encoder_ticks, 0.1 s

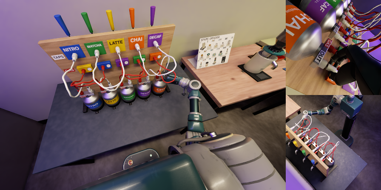R joints 6 21 26 88 96 -63 -165, 589 -336 219, 100 -2 -4, 2 100 -3, 11, tips 14 34 124, 24 61 125, 5 61 125, -10 43 56, -22 42 51. Torso joints 730. Base. Head -16 56. Camera 119 -23 719, 54 -15 -83, -28 -96 0
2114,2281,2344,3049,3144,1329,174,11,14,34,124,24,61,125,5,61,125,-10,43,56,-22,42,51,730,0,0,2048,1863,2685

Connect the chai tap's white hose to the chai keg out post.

2112,2280,2345,3053,3143,1330,177,1,14,34,124,24,61,125,5,61,125,-11,42,56,-22,42,51,729,0,0,2048,1864,2685
